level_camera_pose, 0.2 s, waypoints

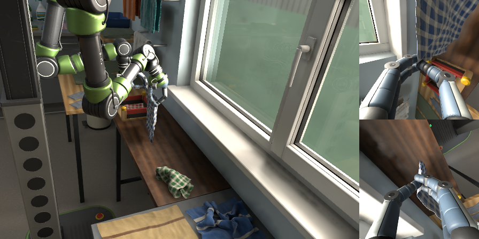R -49 580 1197, 0 100 0, -100 0 8, 0, tips 0 -2 144, 12 -1 144, -12 8 147. L -129 569 1366, 67 68 30, -63 73 -28, 0, tips 0 4 144, 12 -3 146, -12 -4 146. Base. Camera 822, 5 48 88, 99 -10 0
R488645549500600500400500508000t500500500i500500500m500500500 L468642591567568530437573472000t500500500i500500500m500500500 B500500500

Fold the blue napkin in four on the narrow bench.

R487644550500600500400500509000t500528480i500480488m500473485 L468641592567568531438574473000t500471480i500524485m500525486
